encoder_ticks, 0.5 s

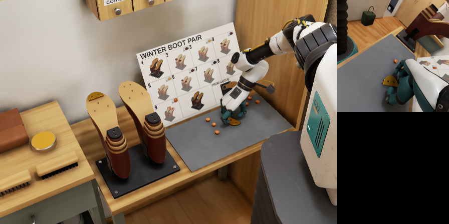R joints -35 61 54 142 -48 -112, 106 -589 760, 0 0 -100, 86 51 0, 26, tips 16 19 106, 17 75 108, 7 43 74, -10 40 66, -21 39 60. Torso joints 459. Base. Camera 368 581 1912, -1 -73 -68, -100 6 -4
1650,2745,2667,3665,1496,779,26,16,19,106,17,75,108,7,43,74,-10,40,66,-21,39,60,459,0,0,2048

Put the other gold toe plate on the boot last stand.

1650,2748,2674,3662,1500,784,25,16,19,106,17,75,108,7,43,74,-10,40,66,-21,39,60,459,0,0,2048
